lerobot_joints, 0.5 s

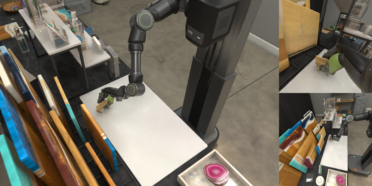R joints 87 2 38 67 60 75 -4, 581 -109 61, 52 -9 -85, 13 -98 18, 28, tips 16 25 114, 25 66 113, 7 72 115, -12 74 112, -28 78 98. Torso joints 835. Camera 884 635 961, -40 -56 -72, -82 57 1
{"j1.pos": 86.9, "j2.pos": 2.3, "j3.pos": 37.9, "j4.pos": 66.5, "j5.pos": 59.9, "j6.pos": 75.4, "j7.pos": -3.7, "grip.pos": 33, "thumb_x.pos": 16.2, "thumb_y.pos": 24.9, "thumb_z.pos": 113.7, "index_x.pos": 25.1, "index_y.pos": 66.5, "index_z.pos": 113.3, "middle_x.pos": 6.7, "middle_y.pos": 71.6, "middle_z.pos": 114.6, "ring_x.pos": -11.7, "ring_y.pos": 74.2, "ring_z.pos": 111.7, "little_x.pos": -28.1, "little_y.pos": 78.4, "little_z.pos": 98.2, "t1.pos": 834.7}

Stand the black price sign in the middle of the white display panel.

{"j1.pos": 86.2, "j2.pos": 2.1, "j3.pos": 37.7, "j4.pos": 65.9, "j5.pos": 59.6, "j6.pos": 75.1, "j7.pos": -3.5, "grip.pos": 10, "thumb_x.pos": 16.3, "thumb_y.pos": 36.0, "thumb_z.pos": 113.7, "index_x.pos": 25.1, "index_y.pos": 57.8, "index_z.pos": 111.6, "middle_x.pos": 6.7, "middle_y.pos": 60.2, "middle_z.pos": 114.7, "ring_x.pos": -11.7, "ring_y.pos": 61.2, "ring_z.pos": 110.8, "little_x.pos": -28.0, "little_y.pos": 81.8, "little_z.pos": 97.3, "t1.pos": 834.7}
